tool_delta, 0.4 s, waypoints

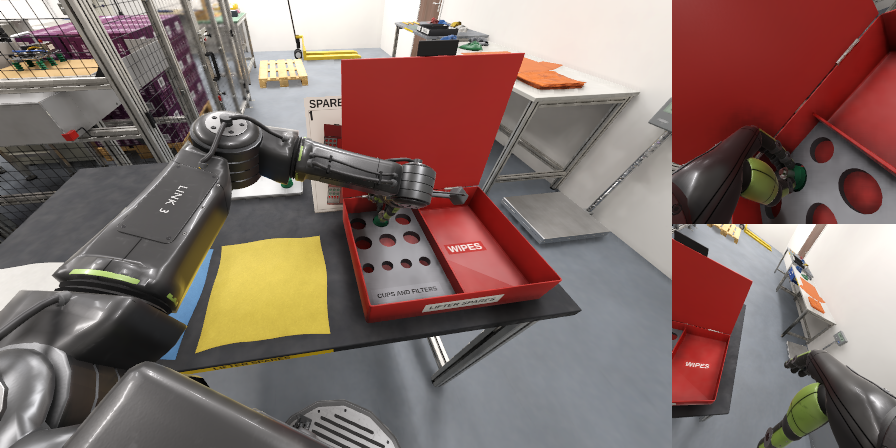R 490 51 201, 0 100 0, 34 0 94, 96, tips 15 -12 123, 21 106 124, 4 106 125, -13 107 122, -28 104 102. L 123 433 456, -13 99 11, -4 11 -99, 10, tips 13 -33 125, 24 -55 126, 6 -60 125, -10 -43 56, -22 -42 51. Base. Head 20 46. Camera 484, 0 72 70, 100 0 0

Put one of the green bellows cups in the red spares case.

R500500500500500500500 L500500501500500500520t501508500i500487500m500488500r500502506l500502505 B500500500 E499500
